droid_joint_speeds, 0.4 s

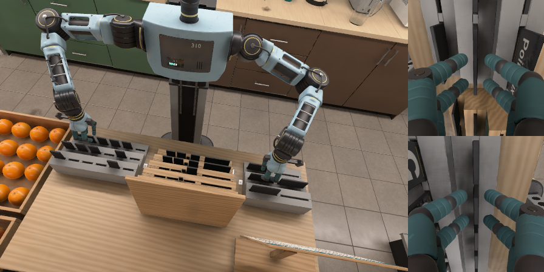R joints 98 98 -125 123 73 -68 -148, 318 -400 890, 0 0 -100, -100 6 0, 19, tips 19 -18 131, 19 18 131, -19 18 131, -19 -18 131. L joints 42 73 -50 105 -104 87 24, 434 374 946, 0 0 -100, 100 -7 0, 19, tips 19 18 131, 19 -18 131, -19 -18 131, -19 18 131. Torso joints 762. Base. Camera 858 76 1754, -58 3 -82, -8 99 9

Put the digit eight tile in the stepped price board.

[-0.01, -0.02, 0.00, -0.01, 0.00, 0.01, 0.01, 0.83, 0.000, 0.000, 0.000, 0.000, 0.000, 0.000, 0.000, 0.000, 0.000, 0.000, 0.000, 0.000, 0.00, 0.00, 0.00, 0.00, 0.00, 0.00, 0.00, 0.83, 0.000, 0.000, 0.000, 0.000, 0.000, 0.000, 0.000, 0.000, 0.000, 0.000, 0.000, 0.000, 0.000, 0.000, 0.000, 0.000]
